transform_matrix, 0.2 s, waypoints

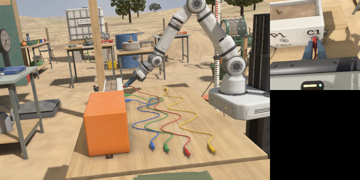R 656 -165 59, 79 -11 -61, -14 -99 0, 12. Camera 898 1251 431, -19 -94 -27, -97 22 -8
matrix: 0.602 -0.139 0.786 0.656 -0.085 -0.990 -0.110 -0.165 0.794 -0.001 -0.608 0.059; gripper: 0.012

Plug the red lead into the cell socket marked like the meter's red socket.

matrix: 0.600 -0.138 0.788 0.655 -0.084 -0.990 -0.110 -0.165 0.795 -0.001 -0.606 0.059; gripper: 0.033
